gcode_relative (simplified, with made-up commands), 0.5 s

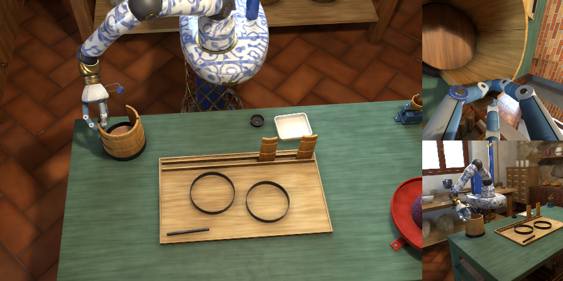R 382 -436 141, 70 8 -71, 67 -42 62, 2, tips 0 -6 146, 7 2 146, -12 7 147. Base. Camera 1311 -118 1442, -54 4 -84, 8 100 0

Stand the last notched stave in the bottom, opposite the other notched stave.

G91 G1 X-0.6 Y-0.5 Z12.9 A0.0 B0.0 C0.0 S7.8
M100 (thumb) 0.0 -14.7 6.9
M100 (index) 19.1 9.7 10.3
M100 (middle) -20.2 12.0 9.8
